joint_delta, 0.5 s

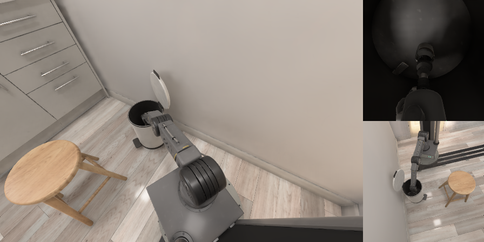R joints 3 100 8 36 -12 44 -145, 650 2 97, 0 0 -100, -51 -86 0, 0. Torso joints 21. Camera 2 113 1068, 51 -32 -80, -53 -85 0

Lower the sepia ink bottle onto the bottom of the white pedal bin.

R499504500496500499500540
